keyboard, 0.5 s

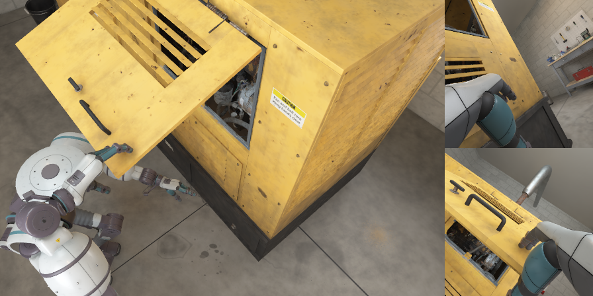R -287 880 527, 45 74 50, 40 -67 63, 119, tips 21 -14 152, 30 122 155, 6 130 155. L -141 1779 890, 70 65 -28, -65 75 12, 84, tips 22 14 152, 21 -126 154, 8 -54 93. Camera 2274, 3 82 57, 100 -4 0

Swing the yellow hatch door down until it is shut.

R> d40 f102 w31 i3 q3 l1 x3 index 0 -4 1
